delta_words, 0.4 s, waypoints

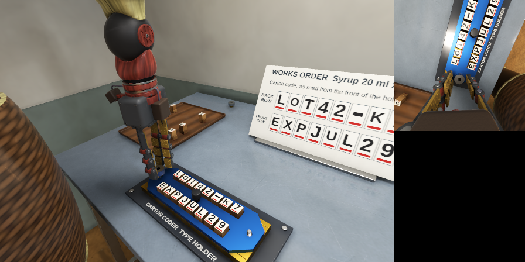R -118 305 398, 0 100 -1, -40 -1 -92, 36. Base. Camera 370, -4 49 87, 100 9 0

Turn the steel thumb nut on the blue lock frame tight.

R right 0 ccw 51 B500500500
